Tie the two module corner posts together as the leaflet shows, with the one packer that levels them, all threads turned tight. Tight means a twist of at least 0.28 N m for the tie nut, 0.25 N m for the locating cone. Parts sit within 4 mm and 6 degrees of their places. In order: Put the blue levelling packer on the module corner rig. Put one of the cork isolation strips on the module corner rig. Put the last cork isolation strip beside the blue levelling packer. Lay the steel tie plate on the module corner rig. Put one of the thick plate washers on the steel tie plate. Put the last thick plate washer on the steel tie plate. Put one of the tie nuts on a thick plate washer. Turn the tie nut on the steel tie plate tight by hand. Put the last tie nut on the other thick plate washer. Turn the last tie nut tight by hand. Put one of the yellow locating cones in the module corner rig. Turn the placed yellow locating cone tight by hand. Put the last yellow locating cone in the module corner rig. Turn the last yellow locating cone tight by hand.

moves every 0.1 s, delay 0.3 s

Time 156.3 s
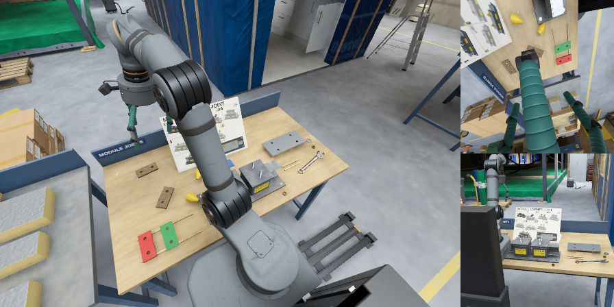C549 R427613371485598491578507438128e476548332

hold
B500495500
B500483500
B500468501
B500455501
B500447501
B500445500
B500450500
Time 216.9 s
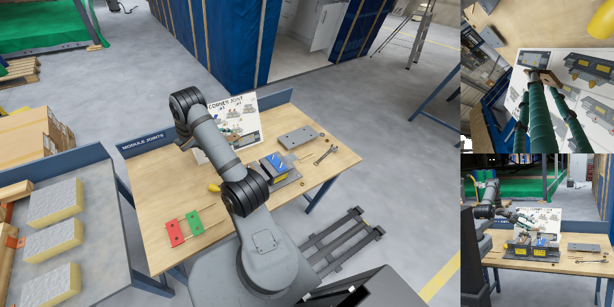C549 R496675430556554562463584460060e469580366

B500494499
B500492500
B500491500
B500491500
B500491500
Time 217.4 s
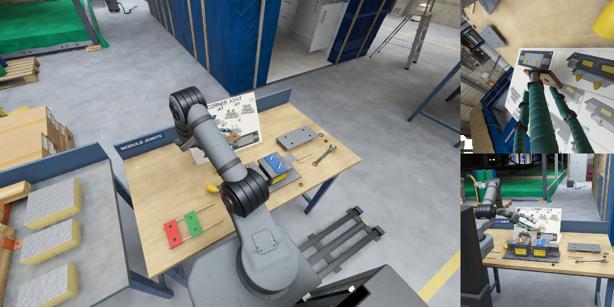C549 R496675431556554562463584460060e469580366

B500490500
B500489500
B500490500
B500490500
B500490500
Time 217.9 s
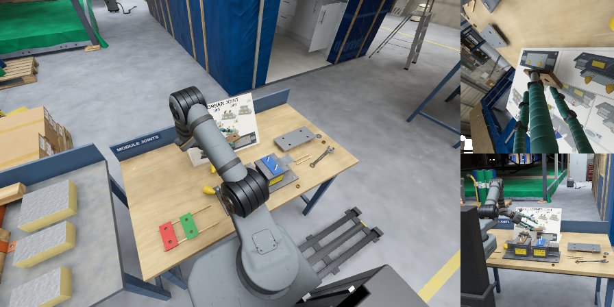C549 R496675431556554562463584460060e470580366

B500491500
B500492500
B500493500
B500494500
B500495500
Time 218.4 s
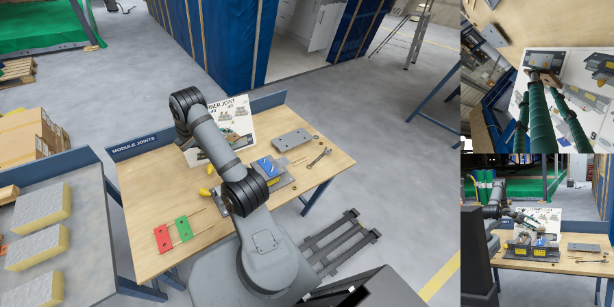C549 R496675430556554562463584460060e469580366

B500496500
B500497500
hold
B500499500
B500498500
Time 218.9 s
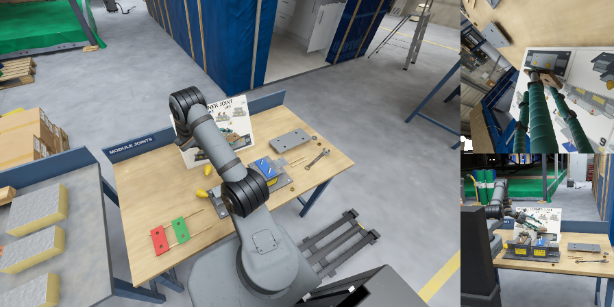C549 R496675430556554562463584460060e469580366

B500496500
B500495500
B500493500
B500492500
B500491500
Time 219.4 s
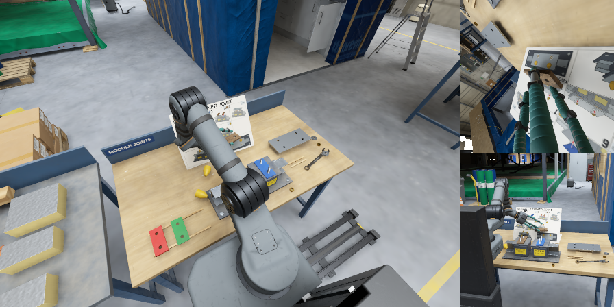C549 R496675431556554562463584460060e469580366

B500490500
B500490500
B500490500
B500490500
B500491500
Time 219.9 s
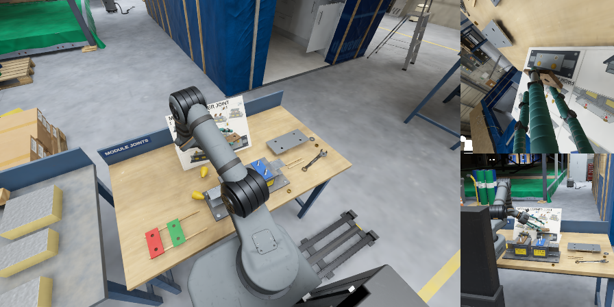C549 R496675431556554562463584460060e469580366

B500492499
B500493499
B500495500
B500496501
hold
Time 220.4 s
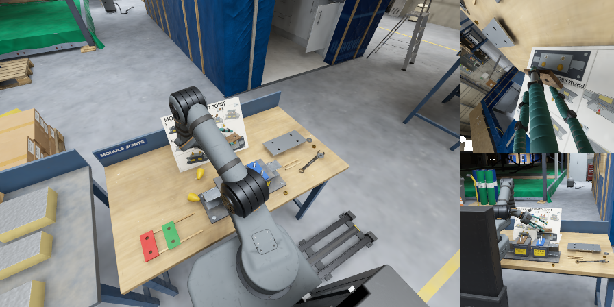C549 R496675430556554562463584460060e469580366

hold
hold
hold
hold
hold
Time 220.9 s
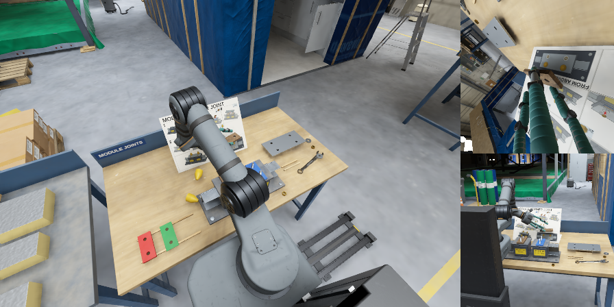C549 R496675430556554562463584460060e469580366

hold
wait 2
R502499497498505503500
R504499494496509507500
R504498493495512510500
R505497492495514511500
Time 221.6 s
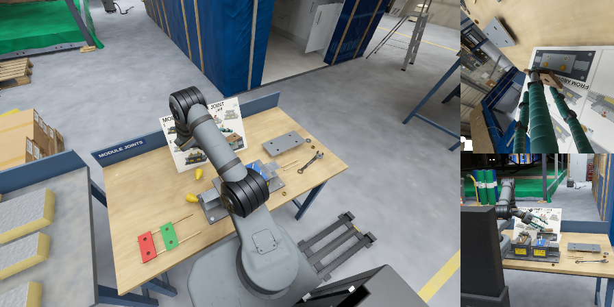C549 R496675430557555561462584460060e469580366

R504497492495515511500
R504497492496514511500
R504497492497514511500
R505496492498515512500
R505496492498515512500
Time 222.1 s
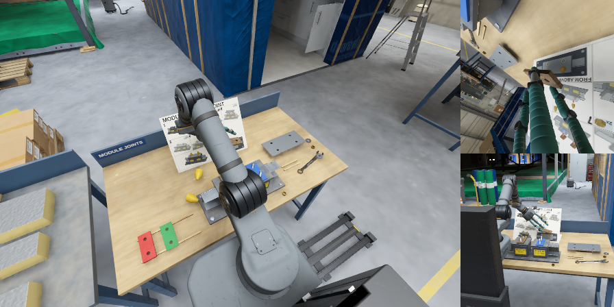C549 R498674426558571541438571466060e474574366

R505496492498515511500
R505496492499515511500
R504496493500515511500
R504496493500515511500
R505496492500516511500
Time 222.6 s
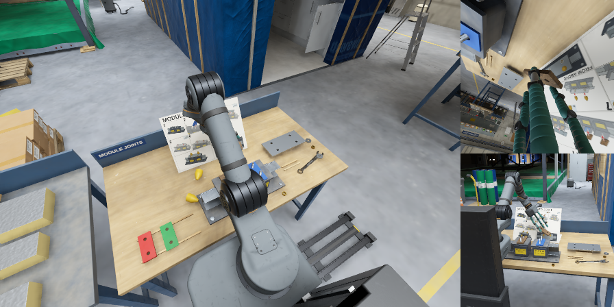C549 R501672421550584523417554484060e482569366

R504495493501516510500
R504495493501516510500
R504495493502516510500
R504496493502516509500
R504495493502516509500
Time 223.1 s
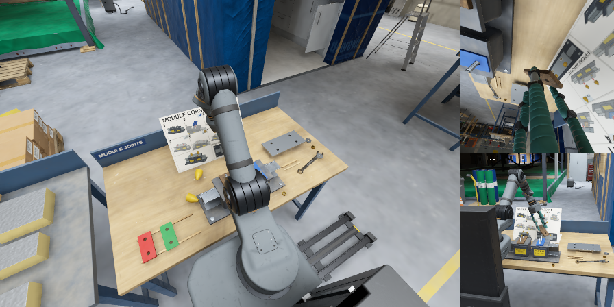C549 R503669417535593511407534514060e493564365

R504495493503516509500
R504495493503517508500
R504494493503517507500
R504494493503517507500
R504495493503517507500
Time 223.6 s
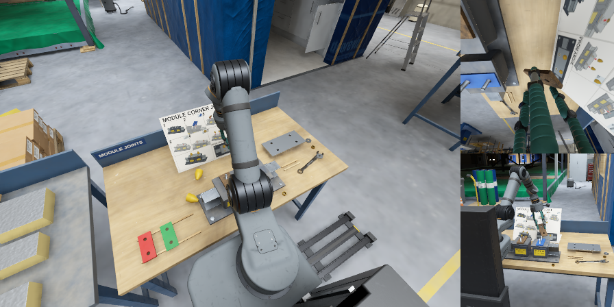C549 R505667413523597507411518542060e499560362

R504495493503517506500
R504495494504517505500
R504495493503518505500
R504494493503518505500
R505494493503518504500
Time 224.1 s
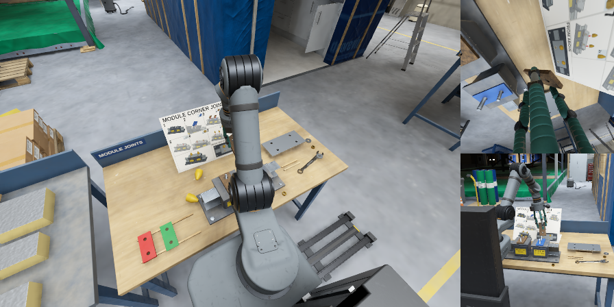C549 R507664410513599508428504569060e505555358

R505494493503517504500
R504495493502518504500
R505495493502518503500
R505495493502518503500
R505495493501518503500
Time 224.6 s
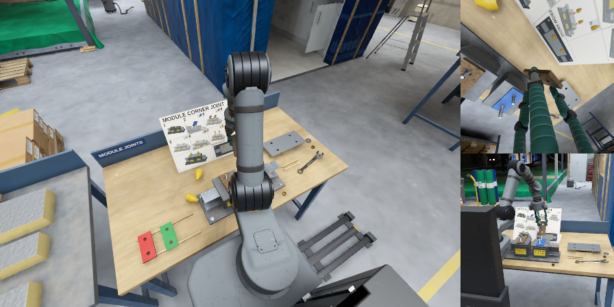C549 R509661406508599511456494589060e508551352

R505495493501518502500
R505495493501519502500
R504495493500519502500
R505495493499518503500
R505495493499518503500
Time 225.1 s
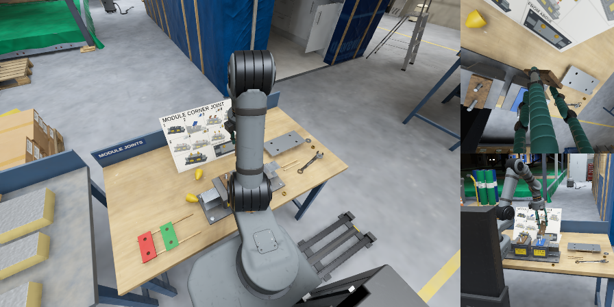C549 R512658402507599512490489599060e510548347

R506495492499518502500
R505496492499518502500
R504496492499518503500
R505496493498518503500
R505496492497518504500
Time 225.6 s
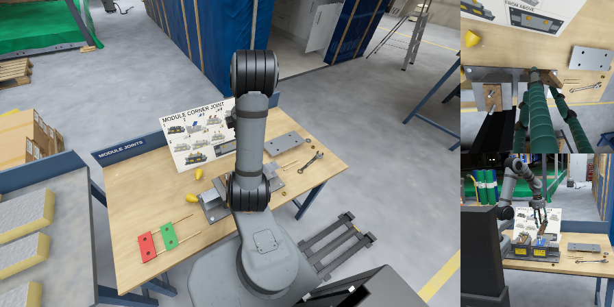C549 R515655398506599508526490596060e510547344

R505497492497518504500
R505497493498518504500
R505497492497518504500
R504497492497517505500
R503498496498510503500
